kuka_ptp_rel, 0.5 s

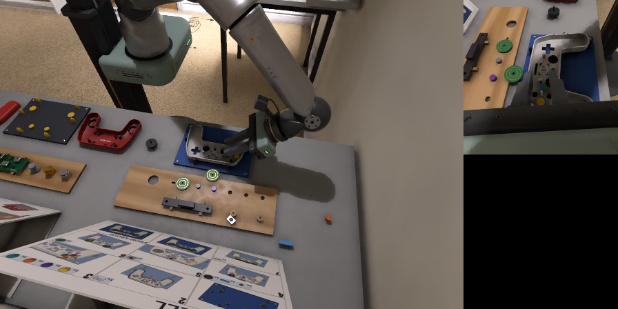R joints 39 59 14 74 -42 99 -24, 404 -361 65, -81 -14 -57, -17 98 0, 24. Torso joints 443. Base. Camera 489 -742 615, -11 54 -83, 98 20 0

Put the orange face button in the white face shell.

PTP_REL {A1 -3.38, A2 -0.50, A3 0.15, A4 -3.34, A5 -8.07, A6 -1.72, A7 -10.04}
GRIP(23.3)
